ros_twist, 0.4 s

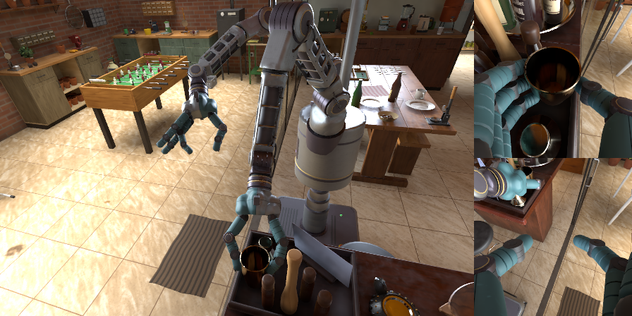R 513 584 241, -31 76 -58, 93 37 0, 80, tips 0 -55 232, 37 161 210, 0 53 234, -37 161 210. L 215 934 74, -13 83 -54, 99 15 0, 77, tips 0 53 232, 37 -49 234, 0 -52 235, -37 -41 233. Camera 97 1381 805, 26 -77 -58, -96 -28 -6

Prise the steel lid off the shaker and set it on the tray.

right_twist: {linear: {x: 0.000, y: 0.000, z: 0.000}, angular: {x: 0.00, y: 0.00, z: 0.00}}
right_gripper: {position: 0.080}
right_thumb: {thumb_x: 0.000, thumb_y: 0.000, thumb_z: 0.000}
right_index: {index_x: 0.000, index_y: 0.000, index_z: 0.000}
right_middle: {middle_x: 0.000, middle_y: 0.000, middle_z: 0.000}
right_ring: {ring_x: 0.000, ring_y: 0.000, ring_z: 0.000}
left_twist: {linear: {x: 0.001, y: 0.001, z: -0.007}, angular: {x: 0.00, y: 0.00, z: 0.00}}
left_gripper: {position: 0.062}
left_thumb: {thumb_x: 0.000, thumb_y: 0.015, thumb_z: 0.008}
left_index: {index_x: 0.000, index_y: -0.008, index_z: 0.002}
left_middle: {middle_x: 0.000, middle_y: -0.011, middle_z: 0.002}
left_ring: {ring_x: 0.000, ring_y: -0.006, ring_z: 0.002}
